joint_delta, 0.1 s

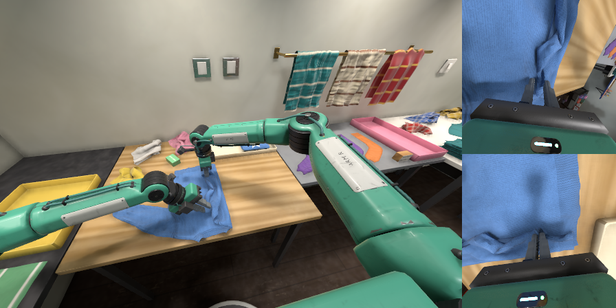R joints 93 11 -107 73 -82 75 -33, 665 -10 812, 0 0 -100, 100 5 0, 4. L joints 72 40 -87 118 80 -52 79, 482 11 820, 4 -61 -79, 5 -79 61, 20. Torso joints 538. Base. Head -12 38. Camera 140 -17 1341, 76 -16 -62, -21 -98 0

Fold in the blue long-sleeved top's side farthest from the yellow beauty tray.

R499498501492501501494497 L520503499507507467510504 B500500500
